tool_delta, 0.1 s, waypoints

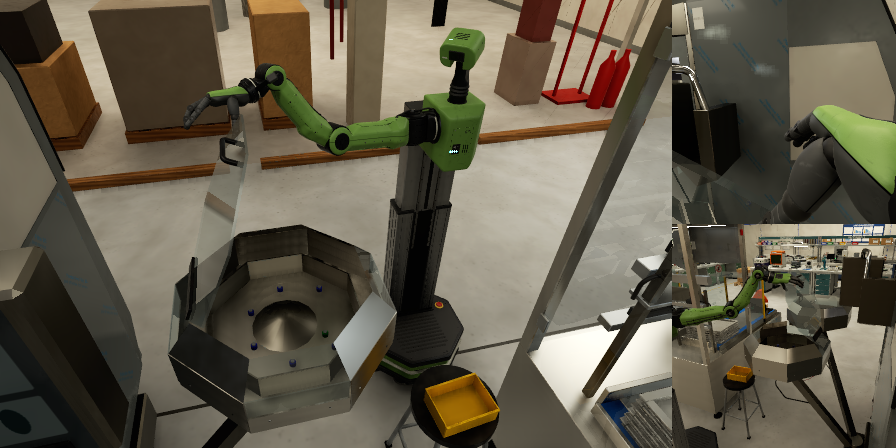R -312 457 983, -23 69 -69, -91 -40 -9, 96, tips 14 -10 123, 21 105 124, 4 107 125, -12 107 122. Camera 2072, 0 61 79, 100 0 0

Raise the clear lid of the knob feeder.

R467539503491507508500t500503501i500500500m500500500r500500500
